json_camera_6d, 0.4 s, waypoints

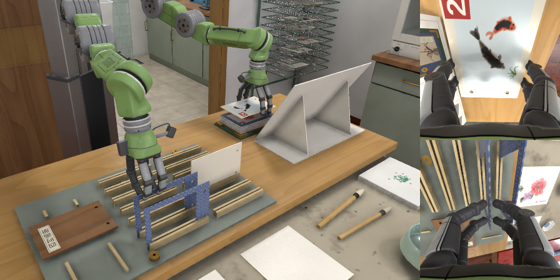R -142 117 843, 10 94 33, 60 21 -77, 8, tips 18 -12 147, 18 13 147, -18 13 146, -18 -13 146. L 172 -138 1419, -3 88 48, -60 -40 69, 119, tips 19 68 148, 18 -67 148, -18 -67 147, -18 67 147. Base. Camera 651, 2 -87 -49
{"right": {"position": [-0.142, 0.117, 0.843], "rotation": [0.794, -0.280, 0.540, 0.599, 0.208, -0.773], "gripper": 0.008, "thumb": [0.018, -0.012, 0.147], "index": [0.018, 0.013, 0.147], "middle": [-0.018, 0.013, 0.146], "ring": [-0.018, -0.013, 0.146]}, "left": {"position": [0.172, -0.138, 1.419], "rotation": [-0.797, 0.272, -0.538, -0.603, -0.397, 0.692], "gripper": 0.119, "thumb": [0.019, 0.068, 0.148], "index": [0.018, -0.067, 0.148], "middle": [-0.018, -0.067, 0.147], "ring": [-0.018, 0.067, 0.147]}, "base": [0.000, 0.000, 0.000]}

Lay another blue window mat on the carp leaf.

{"right": {"position": [-0.143, 0.120, 0.845], "rotation": [0.794, -0.281, 0.540, 0.599, 0.206, -0.774], "gripper": 0.000, "thumb": [0.019, -0.004, 0.147], "index": [0.018, 0.005, 0.147], "middle": [-0.018, 0.005, 0.147], "ring": [-0.018, -0.008, 0.146]}, "left": {"position": [0.173, -0.114, 1.433], "rotation": [-0.792, 0.276, -0.544, -0.610, -0.396, 0.687], "gripper": 0.104, "thumb": [0.019, 0.050, 0.151], "index": [0.018, -0.041, 0.152], "middle": [-0.018, -0.038, 0.151], "ring": [-0.018, 0.038, 0.151]}, "base": [0.000, 0.000, 0.000]}
